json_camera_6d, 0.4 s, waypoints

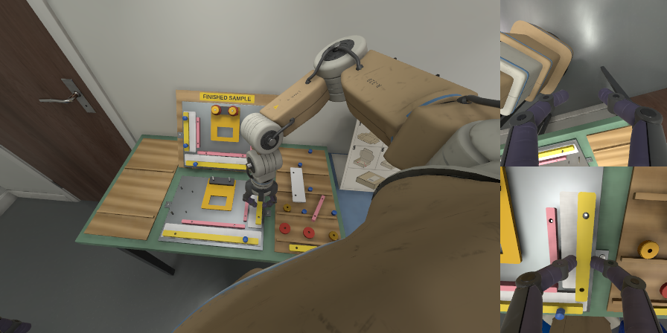R 32 126 642, 0 60 80, 100 7 -5, 13, tips 0 -15 146, 0 14 146. L -408 316 363, -1 62 79, -94 -28 21, 37, tips 0 27 146, 0 -27 146. Base. Head -36 52. Camera 631, 0 -61 -79
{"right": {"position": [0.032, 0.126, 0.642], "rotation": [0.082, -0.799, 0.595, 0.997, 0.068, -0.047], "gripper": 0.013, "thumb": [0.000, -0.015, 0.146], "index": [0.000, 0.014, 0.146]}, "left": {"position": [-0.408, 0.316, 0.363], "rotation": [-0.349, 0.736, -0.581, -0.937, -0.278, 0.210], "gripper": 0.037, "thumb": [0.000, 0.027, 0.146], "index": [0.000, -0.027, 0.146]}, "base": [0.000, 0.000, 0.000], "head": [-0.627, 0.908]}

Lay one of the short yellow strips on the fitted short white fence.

{"right": {"position": [0.032, 0.134, 0.652], "rotation": [0.082, -0.799, 0.595, 0.997, 0.067, -0.047], "gripper": 0.000, "thumb": [0.000, -0.006, 0.142], "index": [0.000, 0.002, 0.142]}, "left": {"position": [-0.408, 0.315, 0.363], "rotation": [-0.349, 0.736, -0.580, -0.937, -0.278, 0.211], "gripper": 0.037, "thumb": [0.000, 0.027, 0.146], "index": [0.000, -0.027, 0.146]}, "base": [0.000, 0.000, 0.001], "head": [-0.627, 0.908]}
